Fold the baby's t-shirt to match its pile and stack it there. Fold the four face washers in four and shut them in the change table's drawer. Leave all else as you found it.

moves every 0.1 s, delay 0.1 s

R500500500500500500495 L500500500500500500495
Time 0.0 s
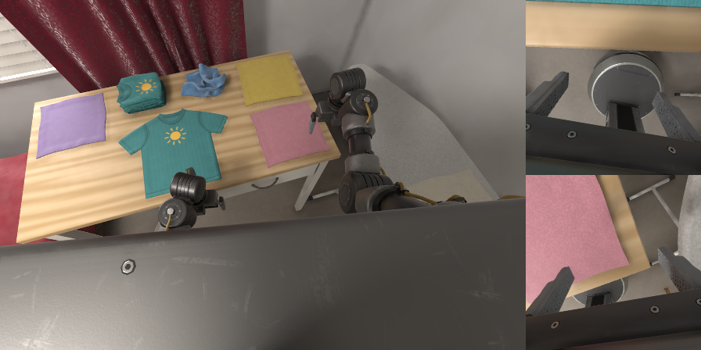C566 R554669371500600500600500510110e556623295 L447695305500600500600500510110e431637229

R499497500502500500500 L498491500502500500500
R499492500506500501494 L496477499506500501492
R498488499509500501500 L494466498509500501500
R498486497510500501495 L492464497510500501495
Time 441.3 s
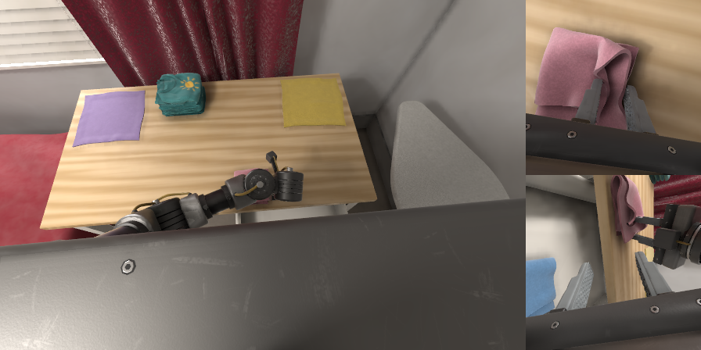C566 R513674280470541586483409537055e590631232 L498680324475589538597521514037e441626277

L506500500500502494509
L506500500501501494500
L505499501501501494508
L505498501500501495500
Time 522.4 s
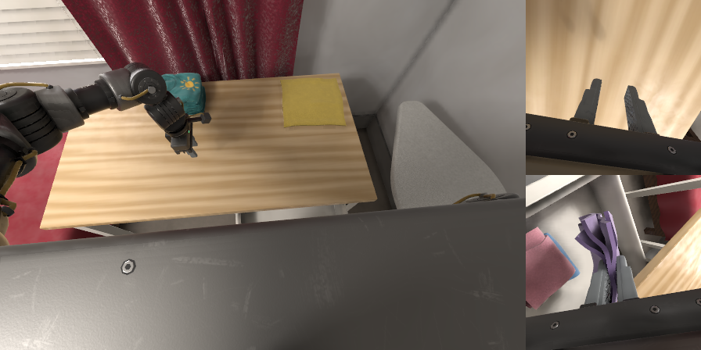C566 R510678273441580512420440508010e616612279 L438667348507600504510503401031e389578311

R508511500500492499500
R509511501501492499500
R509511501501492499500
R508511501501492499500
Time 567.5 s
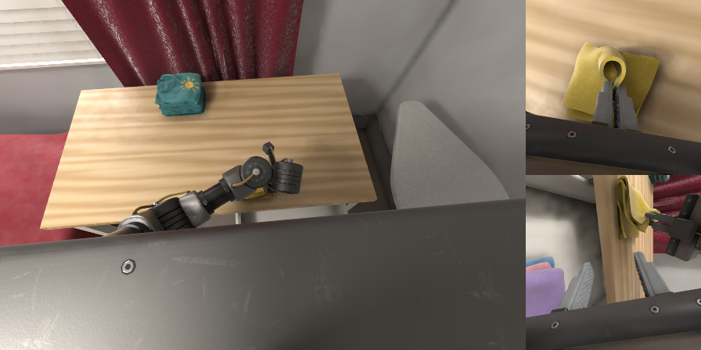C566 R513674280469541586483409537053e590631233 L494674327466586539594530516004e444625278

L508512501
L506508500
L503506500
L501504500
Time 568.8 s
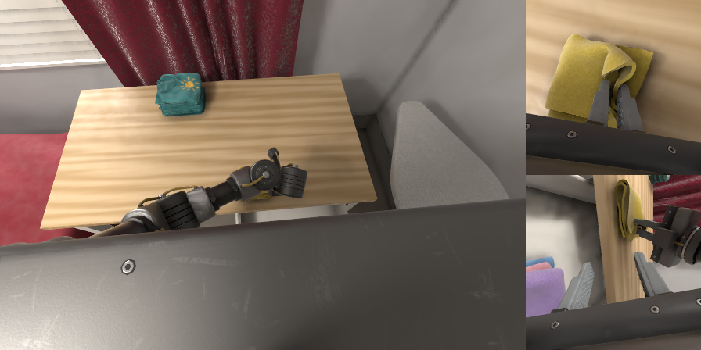C566 R513674280469541586483409537053e590631233 L496680327466586539594530516008e446623280

L506501501500501496500
L505500500500501494508
L504499500501501493500
L504500500501502493509
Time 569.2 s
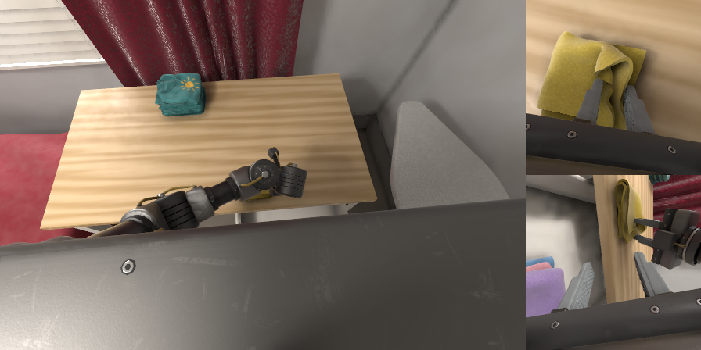C566 R513674280469541586483409537053e590631233 L498680328471587539596525515030e444623280

L505500501501502493500
L506500501500502493509
L506499501500501494500
L506499500500501494508
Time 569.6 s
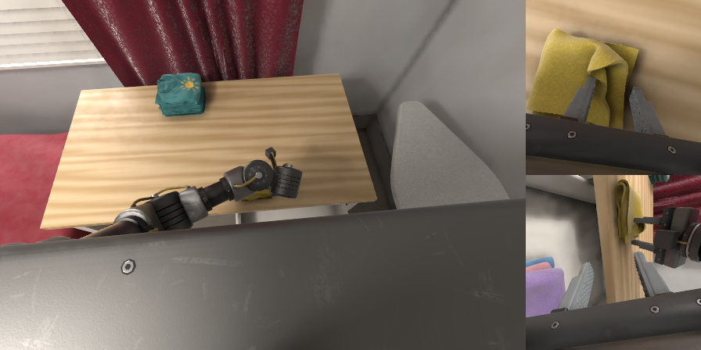C566 R513674280469541586483409537053e590631233 L500680328481589541598515513048e441624281

L505499500501501495500
L504498500
L503496501500500499500
L502493500
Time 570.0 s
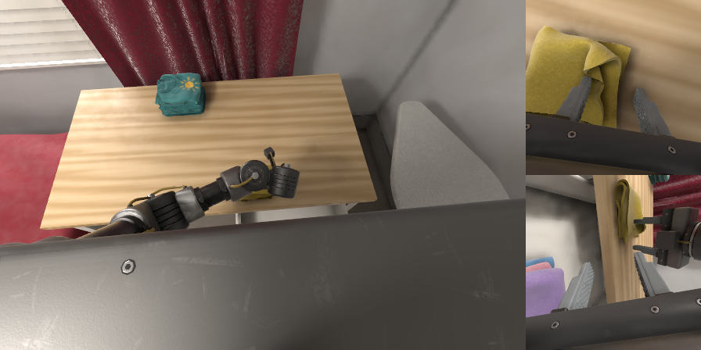C566 R513674280469541586483409537053e590631233 L502680328487590542599509512056e439624281

L500490500
L500487500
L500490500
hold
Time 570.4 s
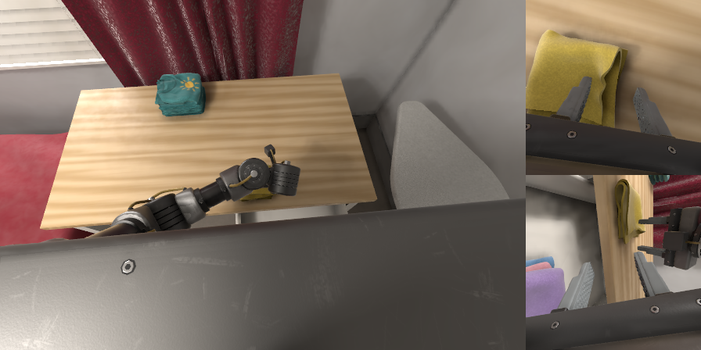C566 R513674280469541586483409537053e590631233 L503676328487590541599509512056e440625279

hold
hold
L494496500499502499493
L488492500497503497486
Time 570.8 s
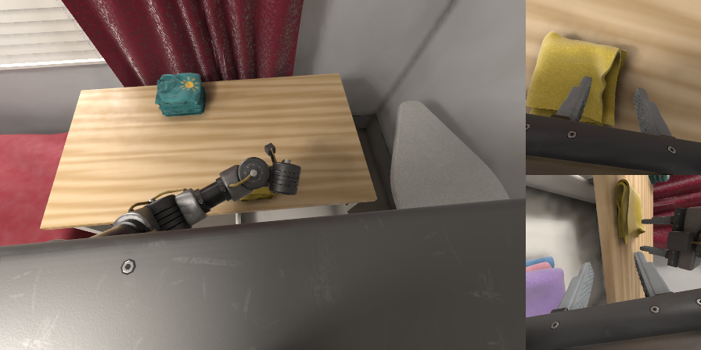C566 R513674280469541586483409537053e590631233 L503675328487590541599509512056e440625278

L483491501496503497500
L483492502496502497492e499509481
L483494503496503498500
L484497504496503497493
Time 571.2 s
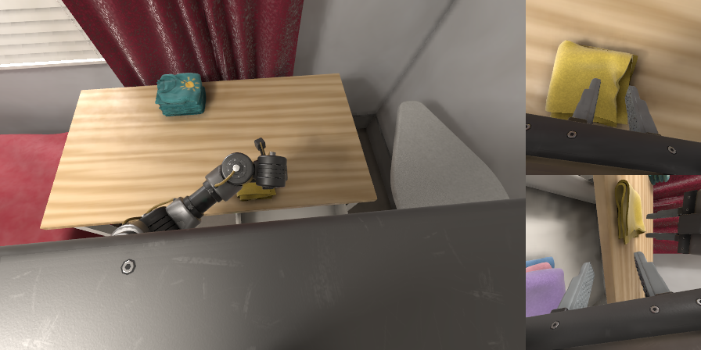C566 R513674280469541586482409537053e590631233 L497671329493593537600504507034e438629272

L483500507496503496500
L481502511496504494494
L479503515496504493500
L480505518496504493493
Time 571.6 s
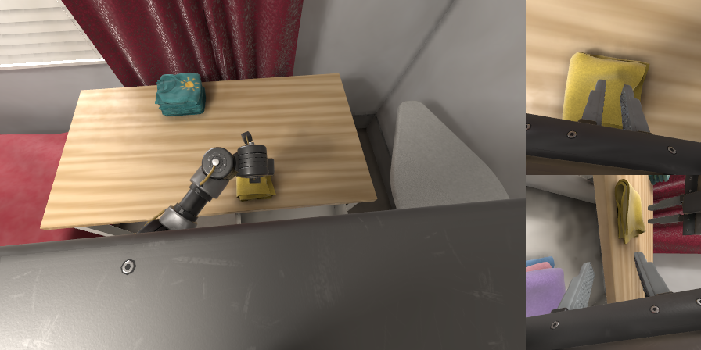C566 R513674280469541586483409537053e590631233 L489672332501595531600498502021e438631265

L484506516496504493500
L488506513497504493500
L493507508498503495500
L496507504
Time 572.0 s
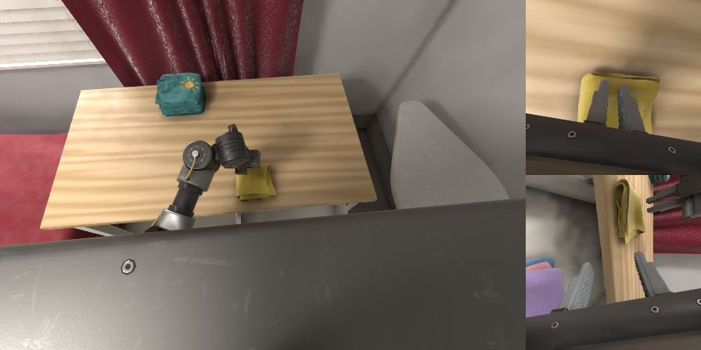C566 R513674280469541586483409537053e590631233 L483674338513596526599488497014e441632263

L498508502
L499509501
L499510501
L499511501
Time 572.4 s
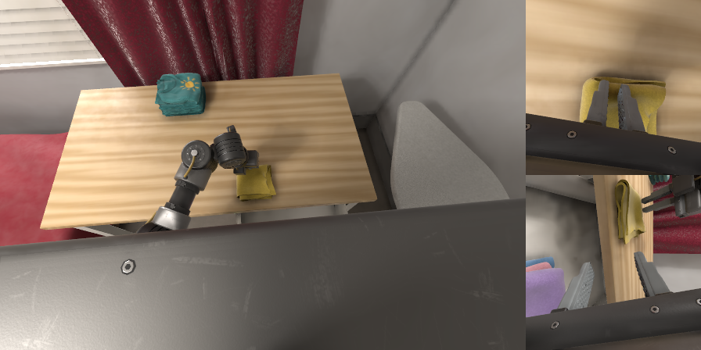C566 R513674280469541586483409537053e590631233 L483678339513596525599487496014e438631264

L500512501500500500497
L500512500500500500512e486497508
L502508500500500503500
L505504500500500505526
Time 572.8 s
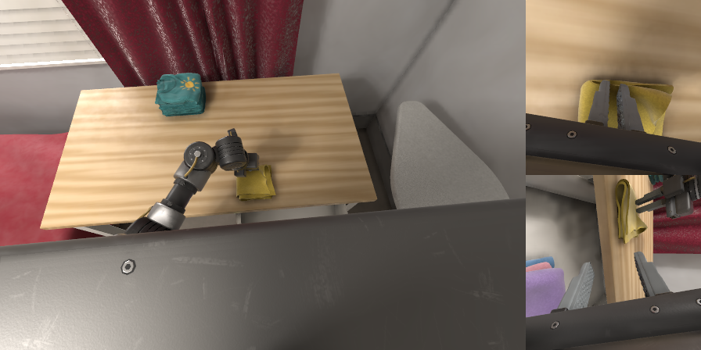C566 R513674280469541586483409537053e590631233 L483682339513596525599488496018e432631267

L507502499500500505500
L507501499500500504513
L508501499500500503500
L507502500500500502513
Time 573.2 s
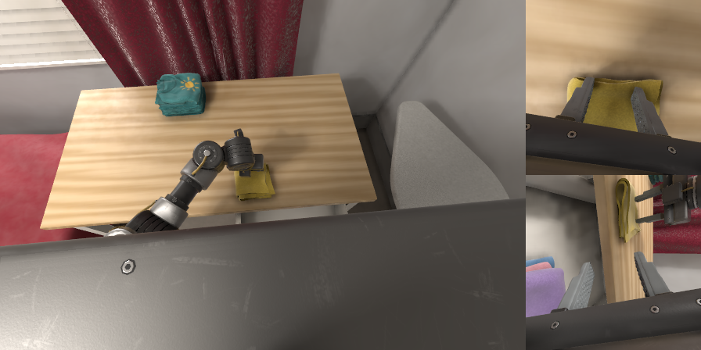C566 R513674280469541586483409537053e590631233 L485682339507596526600494496050e432630270

L508501500500500501500
L508501500500500501513
L509501499
L507502499500500501513
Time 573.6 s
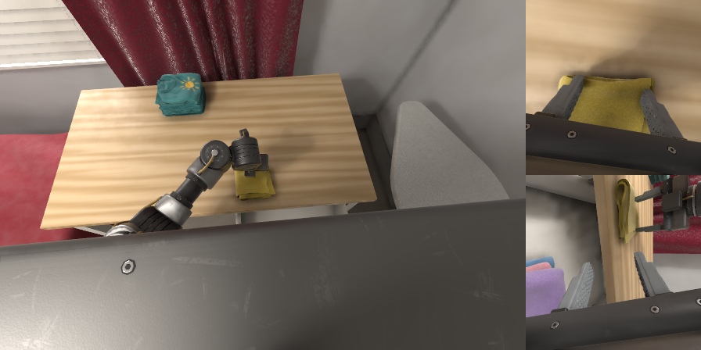C566 R513674281469541586483409537053e590631233 L489682339505596526600496496075e434629272

L508501499
L507501499
L506501500500500500497
L503500500
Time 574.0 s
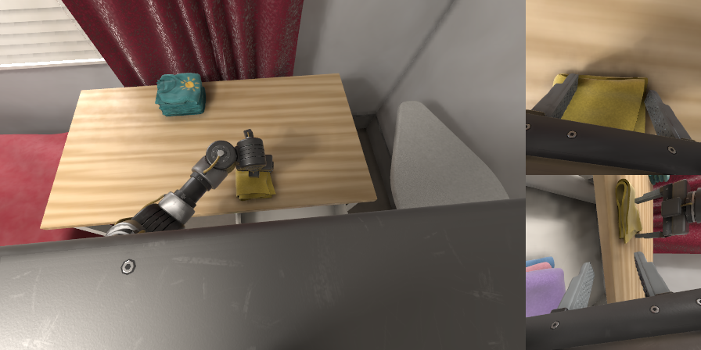C566 R513674280469541586483409537053e590631233 L491682339503596526600498496088e436628274

L501494500500500499509
L501488500
L501483500
L501481499
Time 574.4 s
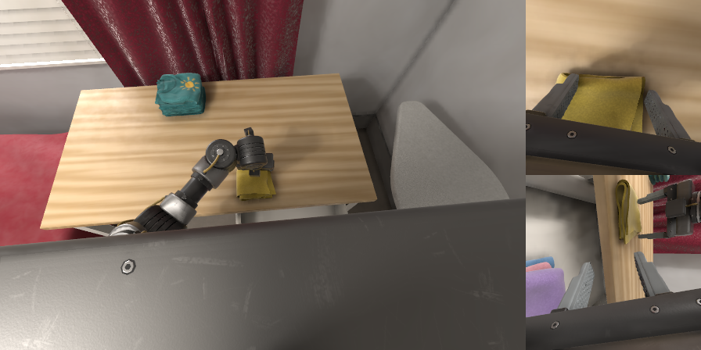C566 R513674280469541586483409537053e590631233 L492679339504596526600497496087e437628273

L500487500
L500495500
hold
hold
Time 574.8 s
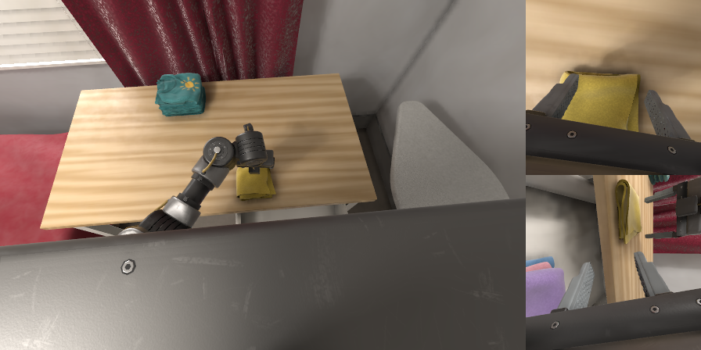C566 R513674280469541586483409537053e590631233 L491675339504596526600497496087e440629270

R495504506501500501503e496501497 L494500492501502500491
R490508511502500502505e492502494 L489500484502505501482
R488510514503501502500e489502493 L486501480502506501500
R488509513503501502500e489502492 L486500482502506500489
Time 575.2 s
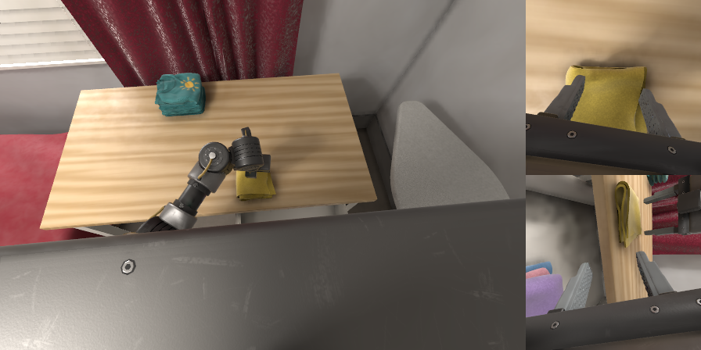C566 R510676283469538587484408535058e588631232 L489675335505596528600498491068e438631267

R489509514503500502500e489502492 L488501484503506500500
R491508514503500502503e490502494 L490502486503506501491
R492508513503500502500e489502499 L492502488502506501500
R492507512503500502500 L493502491502506500491
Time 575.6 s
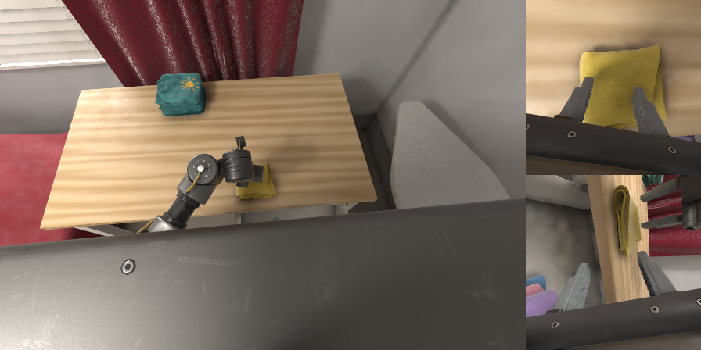C566 R506679289469534589487406531061e584632229 L484675328506595531599499483051e433633260

R492506512503500502500 L495502493502506500500
R492506512503500502504 L496503496502505500500
R493505513503500502500 L498504498502503500500
R494504512503500501500 L499506500501501500496
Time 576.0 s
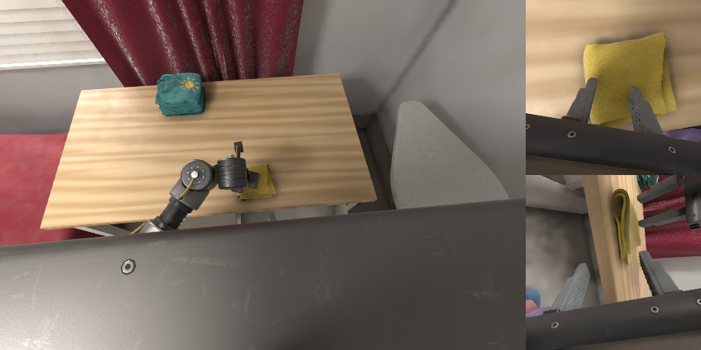C566 R503682294468529590490404527065e579634231 L482677326509594533597499476042e428634258

R495503512502500501500 L501508500
R496503511 L501510500
R496503511 L500512499
R496502510 L499513499
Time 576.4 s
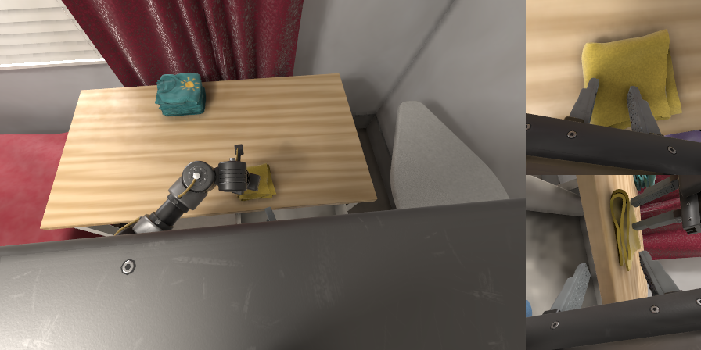C566 R501683299467526591491403524065e576635233 L482680326509594533597500475038e422632261

R496502509 L499508500500500500497
R497501509 L500504500500501500500
L501502499500504500500
L502502498500508500500
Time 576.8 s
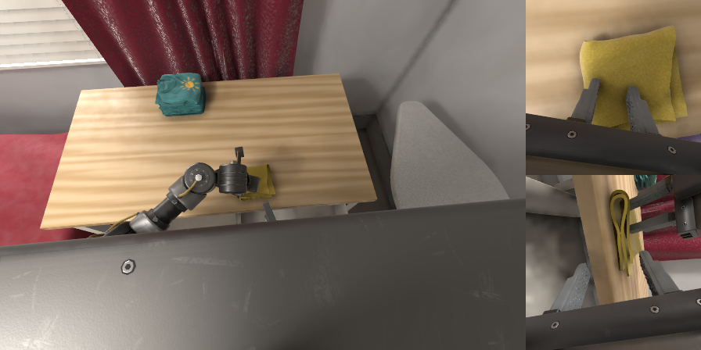C566 R499684302467526591491403524065e574635236 L482683326509594533597500474035e419631264

L503501497500511500500e499499503
L504501496499512500500
L504501496499513500500
L505502495500514500500
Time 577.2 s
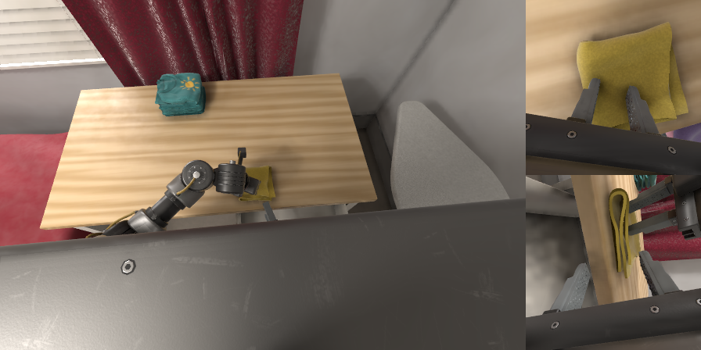C566 R500684303467526591491403525065e575635236 L484682325514594532592500461035e418631264

L505501495500515500500
L505501495500516500500
L505501495499516500500
L505502495499517500500e498496510
